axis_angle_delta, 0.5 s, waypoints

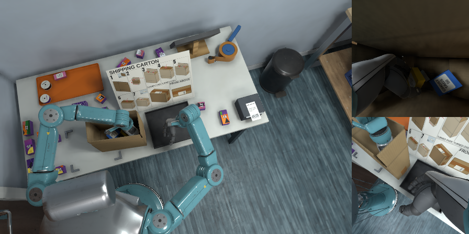R 457 -171 982, -72 4 -69, 60 54 -59, 53, tips 15 13 124, 21 81 125, 4 81 125. L 465 57 877, 22 47 -86, 28 81 52, 41, tips 15 -16 124, 21 -72 126, 4 -73 125. Base. Camera 200 -288 2226, 28 8 -96, 26 -97 -1

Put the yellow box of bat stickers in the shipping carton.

right position: 0.0 0.0 0.0; thumb: 0.0 0.0 0.0; index: 0.0 0.0 0.0; middle: 0.0 0.0 0.0
left position: 0.0 0.0 -0.7; rotation: -0.65 -0.69 -0.33 0.2; gripper: 2.7; thumb: 0.0 -0.9 -0.1; index: 0.0 0.7 -0.1; middle: 0.0 0.3 -0.1
base: 0.0 0.0 0.0
